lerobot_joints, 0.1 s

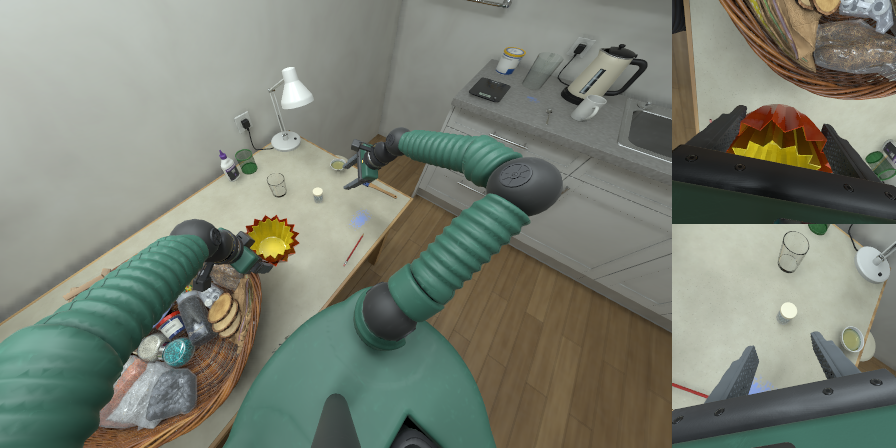R joints 109 47 72 109 -24 35 96, 436 -521 248, 57 8 -81, 64 -67 38, 69. L joints -18 15 21 111 -1 37 -49, 423 -100 268, 20 -25 -95, 98 7 18, 95. Torso joints 611. Base. Camera 79 -57 845, 36 -40 -84, -75 -66 0
{"right_j1.pos": 109.1, "right_j2.pos": 46.7, "right_j3.pos": 72.2, "right_j4.pos": 108.5, "right_j5.pos": -24.3, "right_j6.pos": 34.5, "right_j7.pos": 96.0, "right_grip.pos": 63, "left_j1.pos": -17.8, "left_j2.pos": 14.9, "left_j3.pos": 21.1, "left_j4.pos": 110.7, "left_j5.pos": -1.0, "left_j6.pos": 37.0, "left_j7.pos": -48.9, "left_grip.pos": 86, "t1.pos": 611.4, "forward.pos": 0.0, "left.pos": 0.0, "turn_left.pos": 0.0}

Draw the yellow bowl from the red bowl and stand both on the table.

{"right_j1.pos": 108.6, "right_j2.pos": 46.6, "right_j3.pos": 72.0, "right_j4.pos": 108.2, "right_j5.pos": -24.5, "right_j6.pos": 35.1, "right_j7.pos": 95.9, "right_grip.pos": 66, "left_j1.pos": -13.1, "left_j2.pos": 16.0, "left_j3.pos": 26.9, "left_j4.pos": 110.7, "left_j5.pos": -4.3, "left_j6.pos": 36.3, "left_j7.pos": -46.2, "left_grip.pos": 82, "t1.pos": 611.9, "forward.pos": 0.0, "left.pos": 0.1, "turn_left.pos": 0.0}
